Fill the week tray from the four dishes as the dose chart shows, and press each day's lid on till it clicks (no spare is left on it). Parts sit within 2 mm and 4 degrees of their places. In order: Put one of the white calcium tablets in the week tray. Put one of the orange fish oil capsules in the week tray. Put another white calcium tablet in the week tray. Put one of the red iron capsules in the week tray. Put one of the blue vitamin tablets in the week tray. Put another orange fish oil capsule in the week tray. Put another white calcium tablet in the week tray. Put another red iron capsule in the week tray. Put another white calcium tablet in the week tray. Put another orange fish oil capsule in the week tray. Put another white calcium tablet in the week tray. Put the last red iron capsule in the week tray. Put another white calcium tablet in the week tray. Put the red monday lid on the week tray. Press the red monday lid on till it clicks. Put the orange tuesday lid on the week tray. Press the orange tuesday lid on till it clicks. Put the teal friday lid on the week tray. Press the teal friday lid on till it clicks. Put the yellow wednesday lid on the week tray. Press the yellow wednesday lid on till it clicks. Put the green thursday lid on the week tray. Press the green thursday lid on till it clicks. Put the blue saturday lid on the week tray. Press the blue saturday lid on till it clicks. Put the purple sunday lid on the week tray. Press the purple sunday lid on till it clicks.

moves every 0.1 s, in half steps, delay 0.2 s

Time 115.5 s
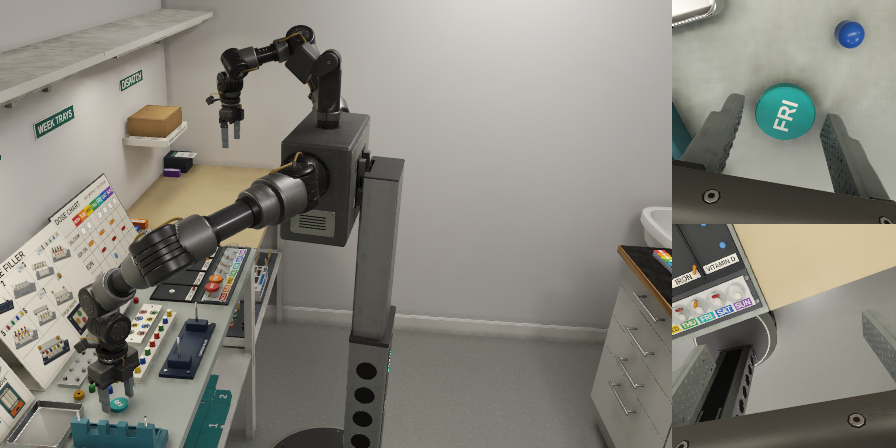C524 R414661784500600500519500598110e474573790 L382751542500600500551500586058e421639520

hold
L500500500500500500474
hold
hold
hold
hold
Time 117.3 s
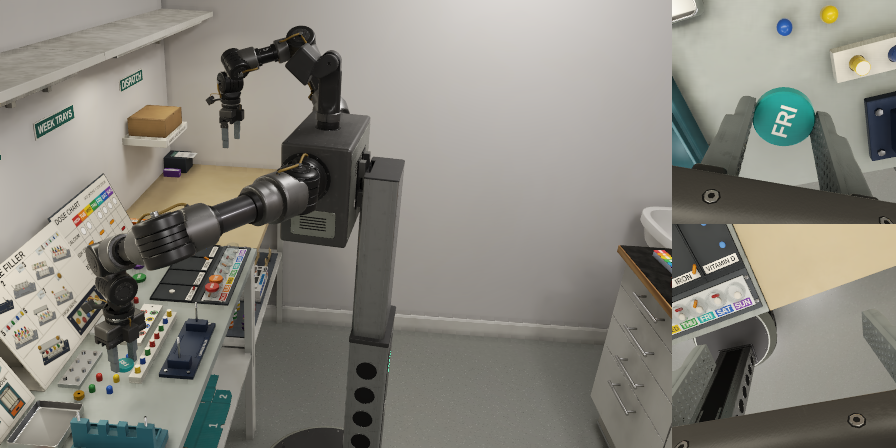C524 R414661784500600500519500598110e474573789 L384728553499600500552501586042e423629517

L522478594500502500500
L523488586
L517490570
L511494538502502499500
hold
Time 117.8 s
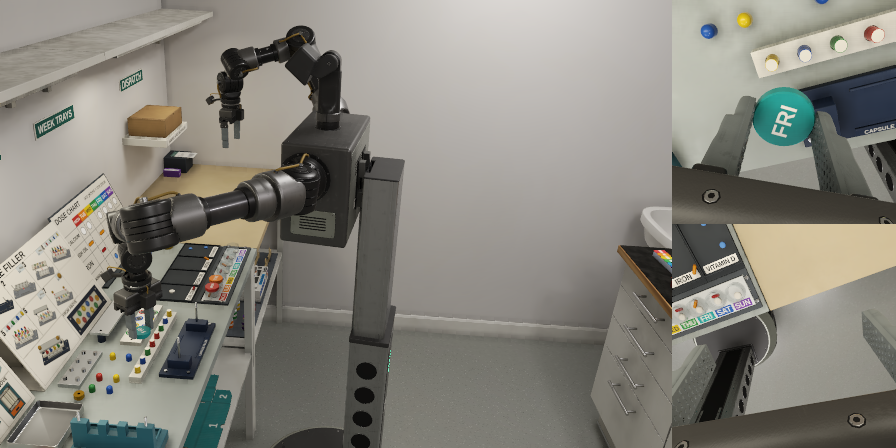C524 R414661784500600500519500598110e474573789 L389721575499600499553501585042e415625525

L502502499
hold
hold
B500500498
B500500491
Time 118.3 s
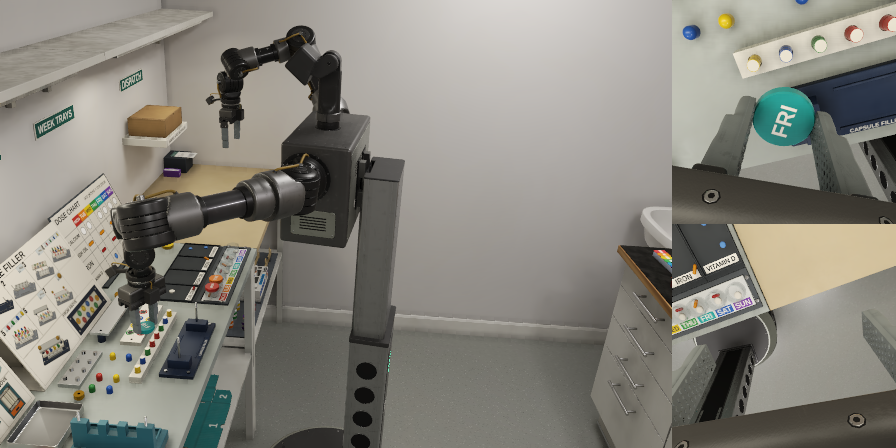C524 R414660784500600500519500598110e474573789 L390721578500600500554500584042e412625528

B500500481
L501498502 B500500470
R503500503 L500498503 B500500460
R504500505 B500500451
B500500443
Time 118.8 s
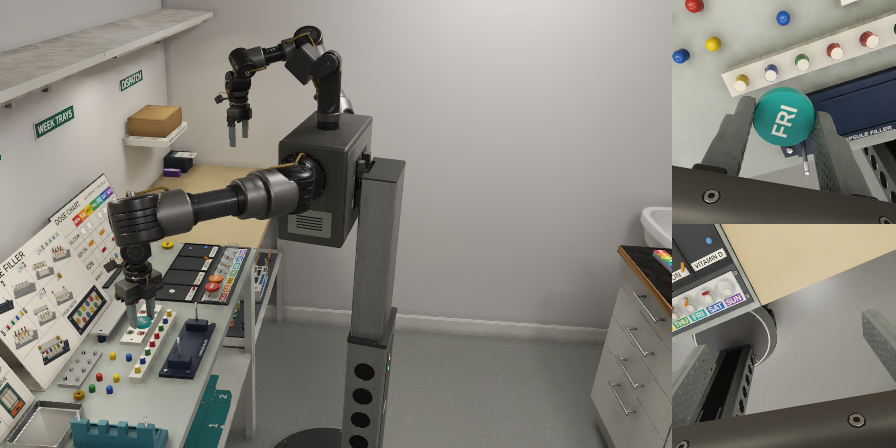C524 R422660789500600500525500597110e481573791 L386721585500600500559500581042e406625533

B500500436
R503500500 L501500502 B500500430
L501500502 B500500425
R503500500 B500500421
L501498502 B500500418
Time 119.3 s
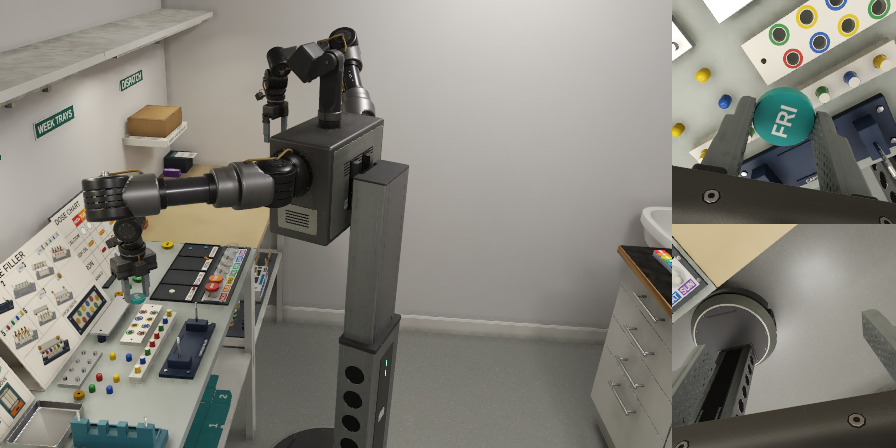C524 R456661807500600500546500589110e511573795 L374721616500600500576500566042e383625558

B500500417
B500500415
B500500418
B500500420
B500500424
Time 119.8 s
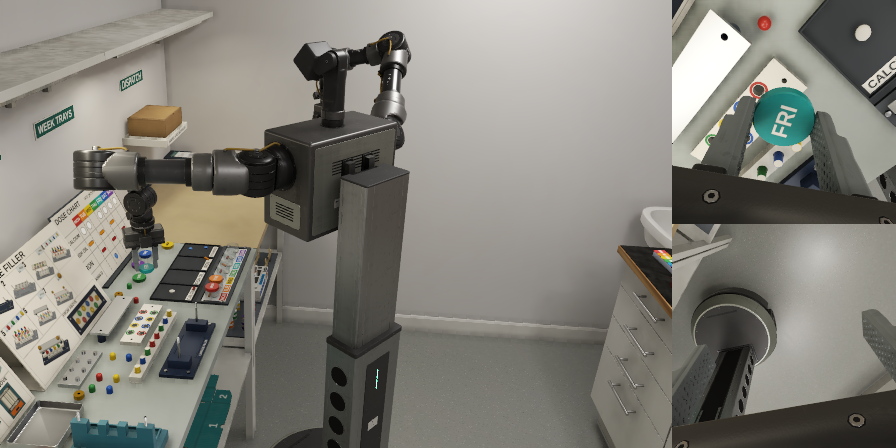C524 R504661817500600500570500571110e553573789 L370721659500600500592500540042e361625600

B500500430
B500500435
B500500442
L499500498 B500500452
L497500497 B500500459
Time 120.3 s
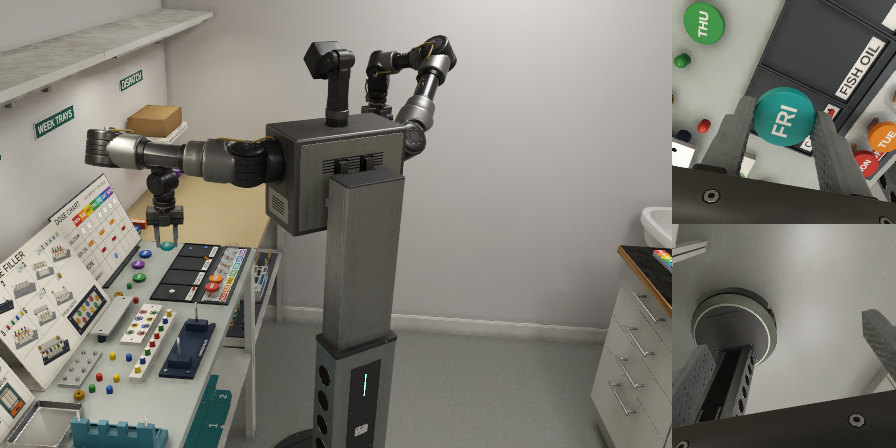C524 R547661813500600500586500551110e588573772 L376721695500600500599500515042e353625643

R496498498 B500500470
B500500480
B500500491
R496500501 L497502497
hold
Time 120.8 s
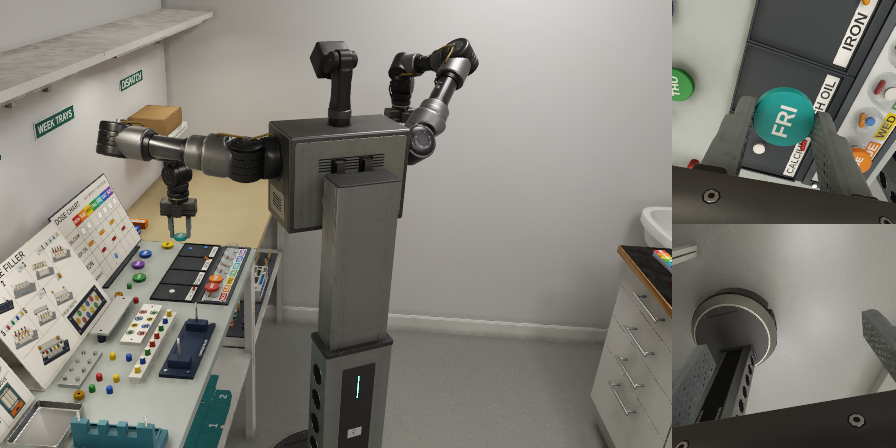C524 R565661808500600500591500540110e604573761 L382720711500600500600500504042e353625664

hold
hold
hold
L530514511
L562530524500502500500
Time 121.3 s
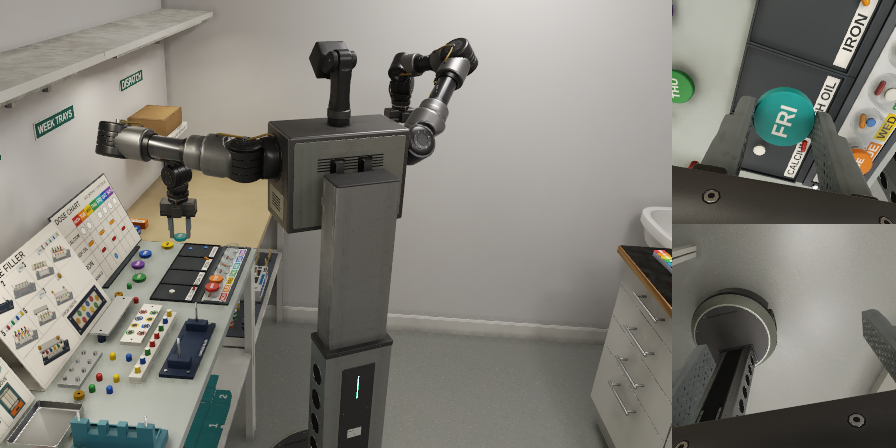C524 R565661808500600500592500540110e604573761 L382721710500600500600500503042e353625664

L587544534
L593548539500504500500
L599550540
L599548537e554540595
L588546533502502499500e555534584
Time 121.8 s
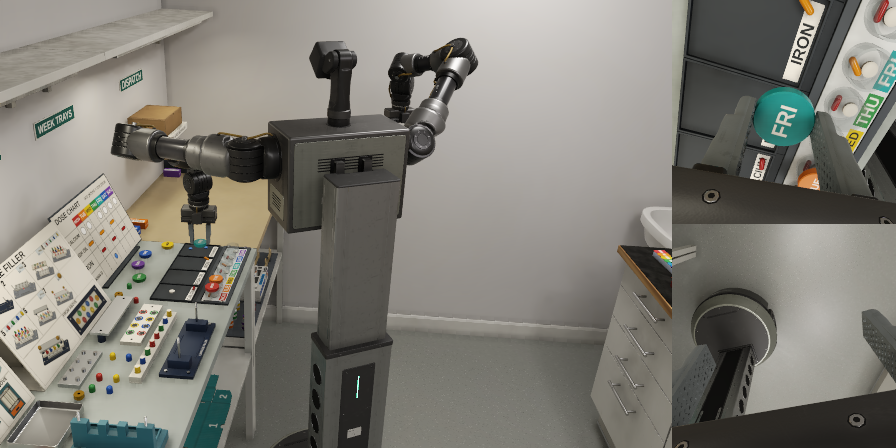C524 R565661808500600500592500540110e604573761 L399730718500600500600500501042e358631679

L572542526502504499500e550534565
L543538516
L518530506
L503518500
L500506500
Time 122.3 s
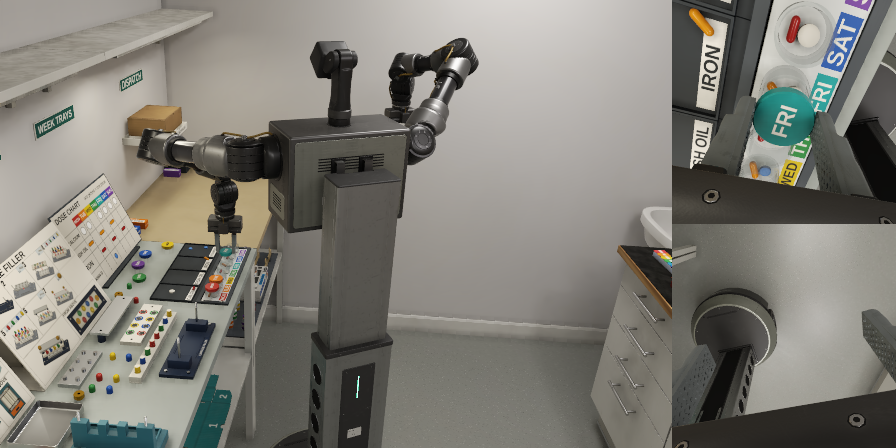C524 R565661808500600500592500540110e604573761 L417741725500600500600500500042e370641698

hold
hold
hold
hold
L497502500
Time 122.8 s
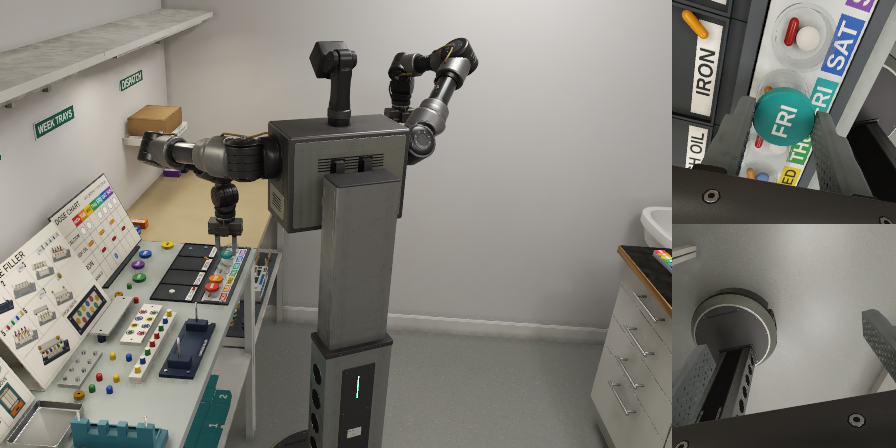C524 R565661808500600500592500540110e604573761 L417742725500600500600500500042e371642699

L497506500
L499510498
L500512500
L500512500
L500508500
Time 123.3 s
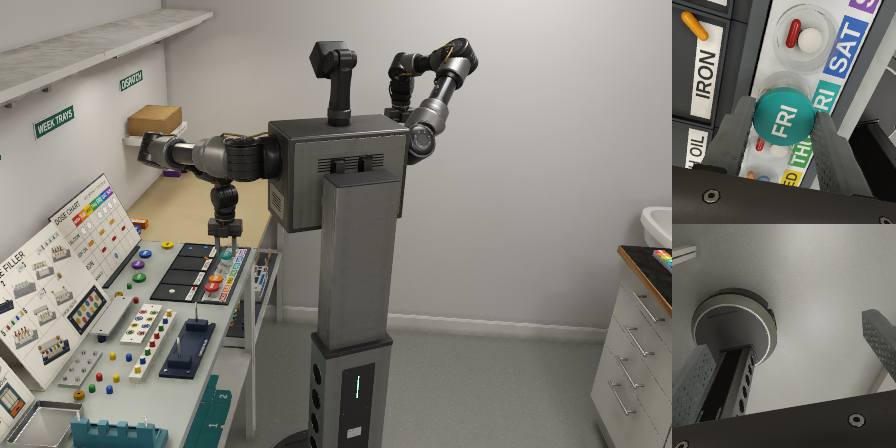C524 R565661808500600500592500540110e604573761 L417744725500600500600500500042e371643699

L502504499
hold
hold
hold
L500502500500500500511
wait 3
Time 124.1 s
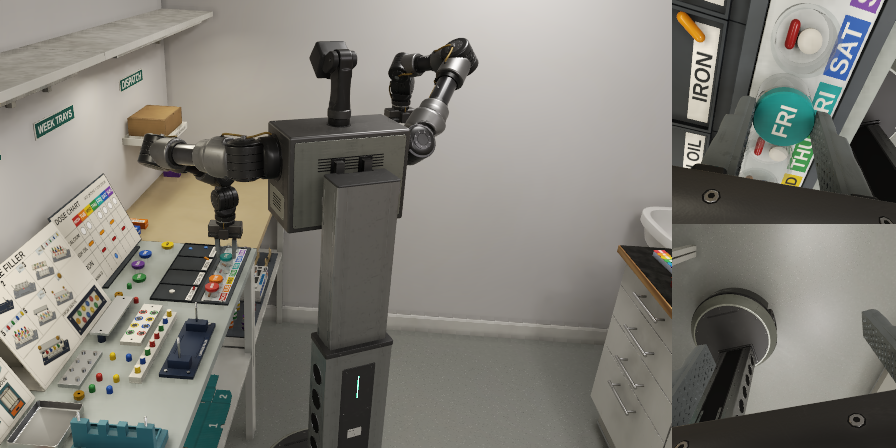C524 R565661808500600500592500540110e604573761 L417745725500600500600500500042e371644699

hold
hold
L500492500
L500480500
L500478500
hold
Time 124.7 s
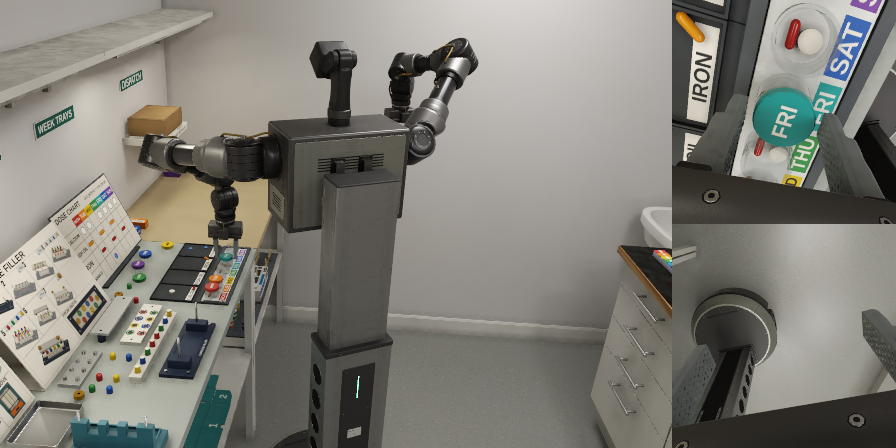C524 R565661808500600500592500540110e604573761 L417745725500600500600500500053e371644699

L499496498
hold
L500498500500500500469
L500500500
hold
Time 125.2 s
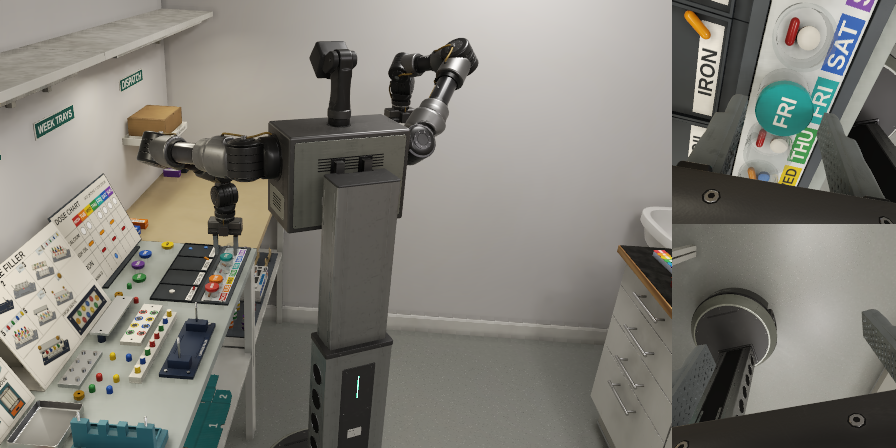C524 R565661808500600500592500540110e604573761 L417742725500600500600500500053e371642698

hold
hold
hold
L500504500
L500512500
L500518500
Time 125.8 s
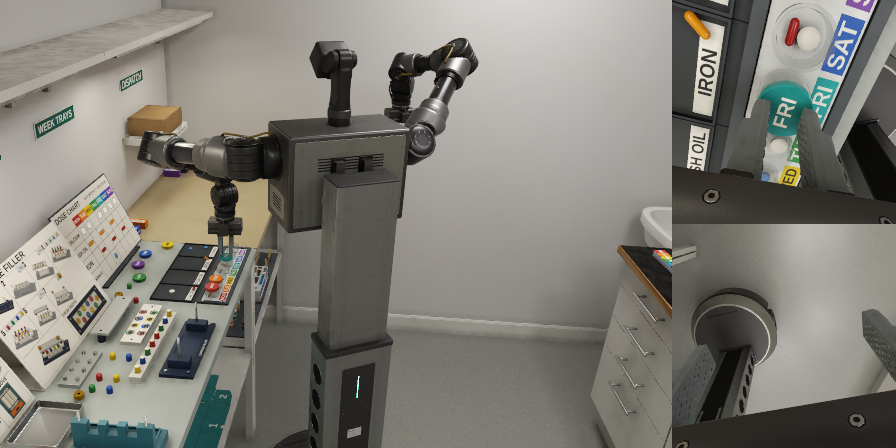C524 R565661808500600500592500540110e604573761 L417742725500600500600500500022e371642698

L500520500
L502524499
L502530499
L502534499
hold
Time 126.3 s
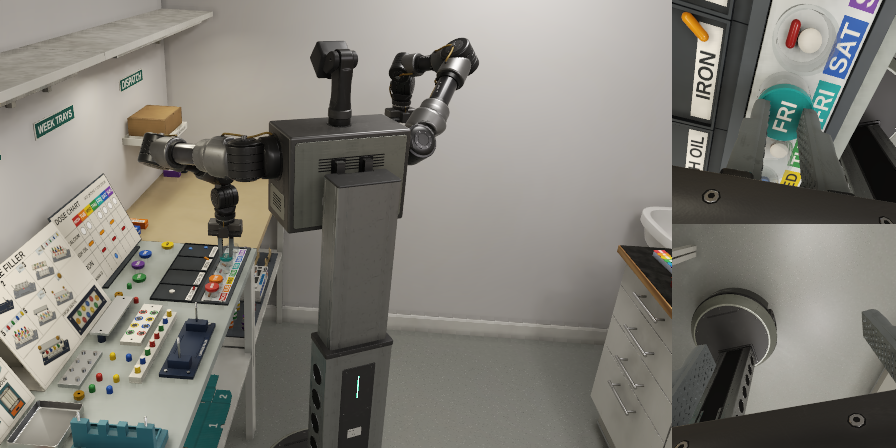C524 R565660807500600500591500540110e604573761 L417744725500600501600500500022e371644698

hold
L497504500
L488478505
L455470525
L424474543500498500536
L406488550e481476477
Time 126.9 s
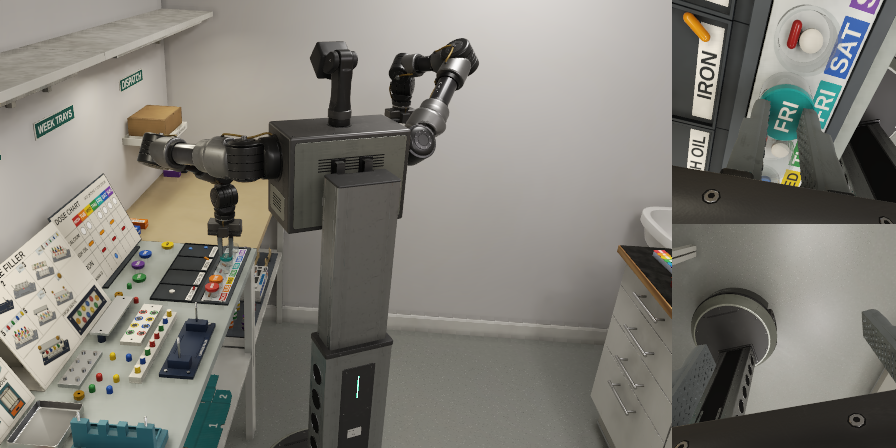C524 R565661808500600500592500540110e604573761 L416743725500600500600500500022e370643698

L403492553e487480485
L403494556e492482491
L402498557e500486503
L400496558501498502500e504490507
L403494556
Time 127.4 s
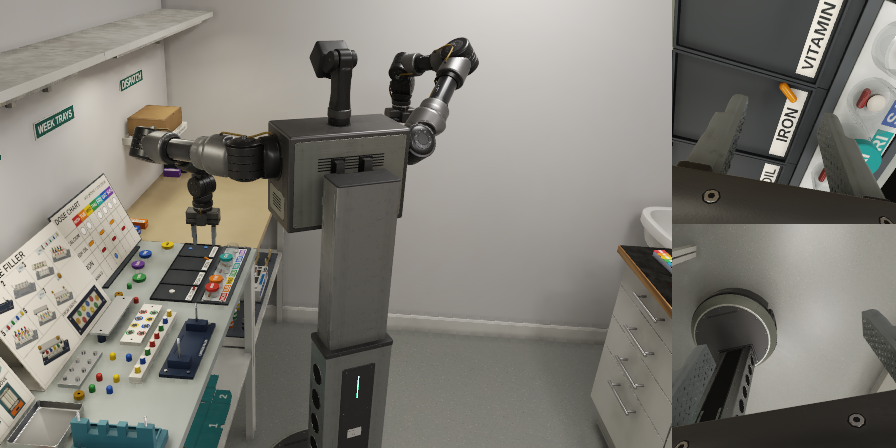C524 R565660807500600500592500540110e604573761 L394739737501600500600499500058e366637694

L403494553
L403498553
L411506549500498500500
L425514545
L455522527
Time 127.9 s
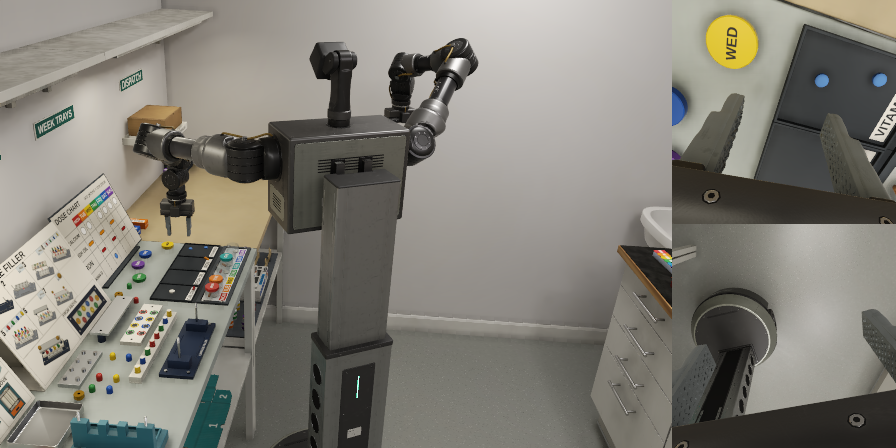C524 R565660808500600500592500540110e604573761 L368738751500600500600500501058e370636698

L481526511
L496520501
L499508498
L500502497501500502500
hold
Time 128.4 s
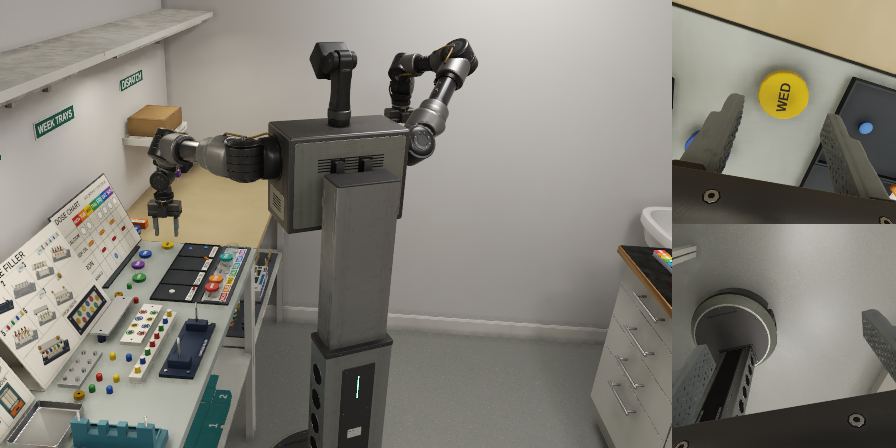C524 R565661808500600500592500540110e604573761 L358742757501600500600499502058e377643706

hold
hold
hold
L500520500
L500540500
